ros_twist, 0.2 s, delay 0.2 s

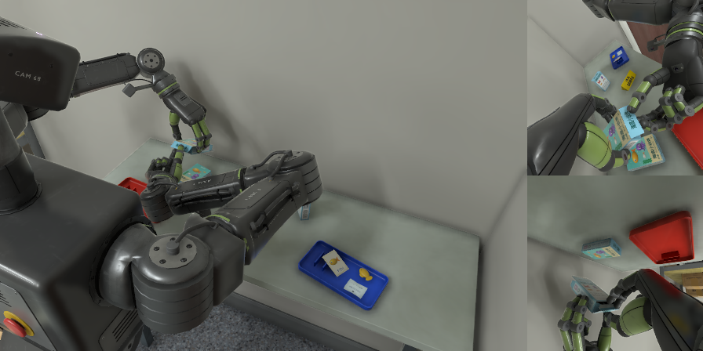R 475 90 144, 92 24 30, 14 52 -84, 12, tips 15 33 124, 24 60 125, 7 60 125, -10 40 66, -22 39 59. L 527 90 138, -5 -5 -100, 8 100 -6, 51, tips 15 -14 124, 24 -80 125, 7 -80 125, -10 -43 56, -22 -42 51. Base. Camera -190 -440 773, 70 31 -65, 42 -91 1

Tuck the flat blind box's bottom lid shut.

right_twist: {linear: {x: -0.003, y: 0.006, z: -0.002}, angular: {x: 0.04, y: 0.33, z: -0.30}}
right_gripper: {position: 0.012}
right_thumb: {thumb_x: 0.000, thumb_y: 0.000, thumb_z: 0.000}
right_index: {index_x: 0.000, index_y: 0.000, index_z: 0.000}
right_middle: {middle_x: 0.000, middle_y: 0.000, middle_z: -0.006}
right_ring: {ring_x: 0.000, ring_y: 0.000, ring_z: 0.000}
right_little: {little_x: 0.000, little_y: 0.000, little_z: 0.000}
left_twist: {linear: {x: 0.000, y: 0.000, z: 0.000}, angular: {x: 0.00, y: 0.00, z: 0.00}}
left_gripper: {position: 0.037}
left_thumb: {thumb_x: 0.000, thumb_y: 0.000, thumb_z: 0.000}
left_index: {index_x: 0.000, index_y: 0.000, index_z: 0.000}
left_middle: {middle_x: 0.000, middle_y: 0.000, middle_z: 0.000}
left_ring: {ring_x: 0.000, ring_y: 0.000, ring_z: 0.000}
left_little: {little_x: 0.000, little_y: 0.000, little_z: 0.000}
cmd_vel: {linear: {x: 0.000, y: 0.000}, angular: {z: 0.00}}
